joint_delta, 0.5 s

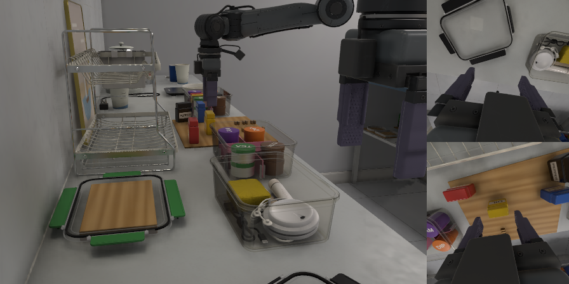R joints 6 5 20 80 -40 -86 23, 442 -358 110, 0 0 -100, -6 -100 0, 68. L joints 3 3 20 98 8 -102 -29, 419 409 197, 0 0 -100, 0 -100 0, 94. Torso joints 757. Base. Camera 674 758 324, -20 -93 -29, -98 21 0

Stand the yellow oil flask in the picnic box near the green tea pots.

R503532453439534563506500 B500500500
